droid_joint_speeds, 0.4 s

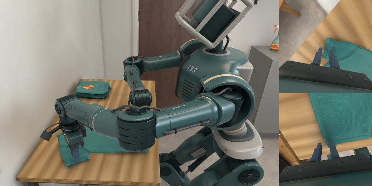R joints 84 -12 -91 90 86 -91 103, 297 150 797, -2 -1 -100, -1 -100 1, 25. L joints 98 38 -107 83 -82 79 -104, 533 219 800, 0 0 -100, 54 -84 -1, 23. Torso joints 260. Base. Camera 284 824 1373, 3 -89 -46, -100 -4 1

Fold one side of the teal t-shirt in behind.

[-0.01, 0.04, -0.01, 0.03, -0.02, 0.02, -0.01, 0.78, -0.02, -0.02, 0.00, -0.01, -0.01, -0.01, 0.01, 0.79, 0.000, 0.000, 0.000, 0.000]
